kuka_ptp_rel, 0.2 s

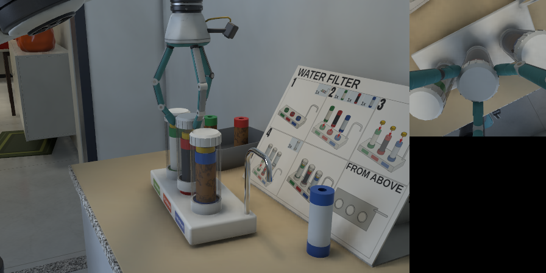R joints 135 62 -106 123 114 -96 -155, 491 -278 191, 0 0 -100, -83 -56 0, 49, tips 0 -31 199, 27 15 199, -26 16 199. Torso joints 263. Base. Camera 235 -1075 409, 32 90 -29, 94 -34 -1

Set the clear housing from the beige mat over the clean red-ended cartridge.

PTP_REL {A1 1.46, A2 -0.43, A3 -1.74, A4 -0.30, A5 0.42, A6 0.64, A7 12.76}
GRIP(34.2)
